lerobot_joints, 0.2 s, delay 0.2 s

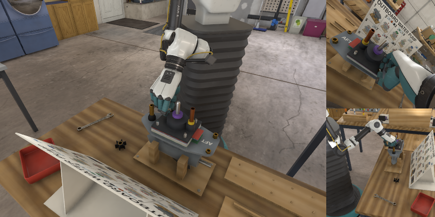R joints 7 10 109 -15 -87 39, 444 -344 192, 0 -1 -100, 75 -66 0, 2, tips 18 33 106, 20 58 108, 6 43 71, -10 40 63, -21 39 57. Torso joints 450. Base. Camera 890 -466 562, -77 18 -61, 22 98 1
{"j1.pos": 6.6, "j2.pos": 9.6, "j3.pos": 108.8, "j4.pos": -15.0, "j5.pos": -87.2, "j6.pos": 39.4, "grip.pos": 2, "thumb_x.pos": 17.5, "thumb_y.pos": 33.2, "thumb_z.pos": 106.1, "index_x.pos": 20.0, "index_y.pos": 57.7, "index_z.pos": 107.8, "middle_x.pos": 5.9, "middle_y.pos": 43.0, "middle_z.pos": 71.0, "ring_x.pos": -9.6, "ring_y.pos": 39.9, "ring_z.pos": 62.9, "little_x.pos": -21.0, "little_y.pos": 39.4, "little_z.pos": 57.0, "t1.pos": 449.6, "forward.pos": 0.0, "left.pos": 0.0, "turn_left.pos": 0.0}

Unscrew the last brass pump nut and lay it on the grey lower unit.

{"j1.pos": 15.8, "j2.pos": 1.2, "j3.pos": 95.1, "j4.pos": -36.2, "j5.pos": -100.6, "j6.pos": 69.0, "grip.pos": 3, "thumb_x.pos": 17.9, "thumb_y.pos": 34.9, "thumb_z.pos": 106.6, "index_x.pos": 18.6, "index_y.pos": 55.9, "index_z.pos": 107.8, "middle_x.pos": 6.0, "middle_y.pos": 43.1, "middle_z.pos": 74.4, "ring_x.pos": -9.6, "ring_y.pos": 40.0, "ring_z.pos": 66.3, "little_x.pos": -21.1, "little_y.pos": 39.4, "little_z.pos": 59.3, "t1.pos": 449.6, "forward.pos": 0.0, "left.pos": -0.3, "turn_left.pos": 0.0}
